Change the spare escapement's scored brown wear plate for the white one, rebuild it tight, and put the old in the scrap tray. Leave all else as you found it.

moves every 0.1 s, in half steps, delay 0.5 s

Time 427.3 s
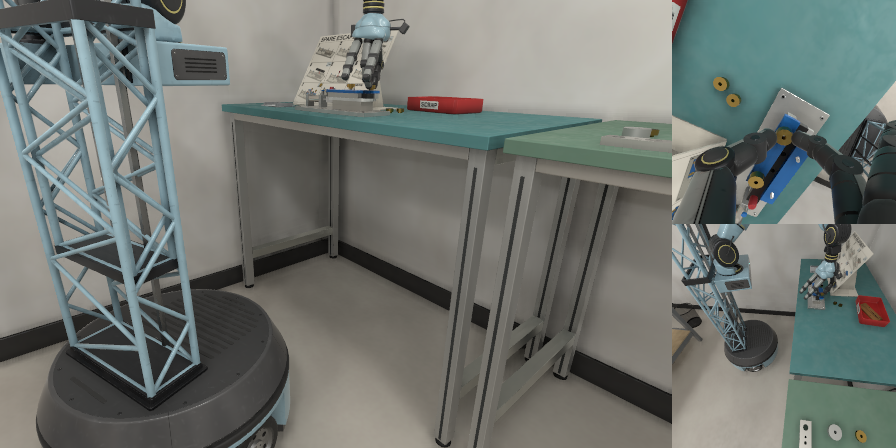C520 R527501557500600500443500418018t500478675i530625656m500520678r470627655e427375570

Rt500508498m500484495
Rt500509496m500484493
Rt500501498m500496497
Rt500500499i500501500m500499500
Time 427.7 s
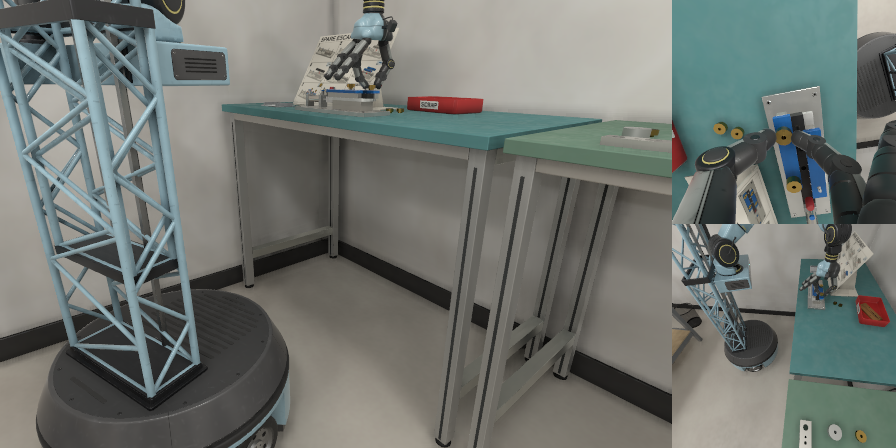C520 R527501557500600500407500464019t500477677i530625656m500520679r470627655e424382576

Rt500500501m500500501
Rt500499501m500500501
R500500500500496500500m500501500
R500498500500486500500t500499500
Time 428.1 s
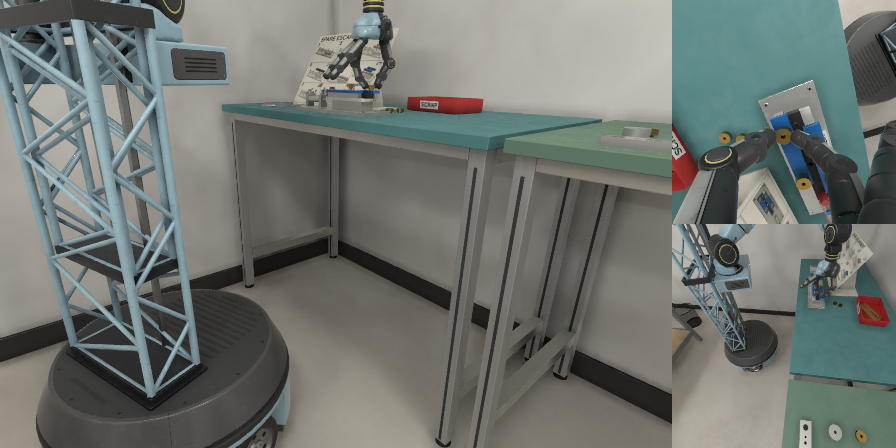C520 R527501557500600500404500473018t500478678i530625656m500519681r470627655e424383577

R500496498500470500500t500497500m500503500
R500494498500444500500t500494499m500505498r500499501
R500494500500420500500t500494499i500499501m500506498
R500494500500406500500t500497499m500504498e514458458
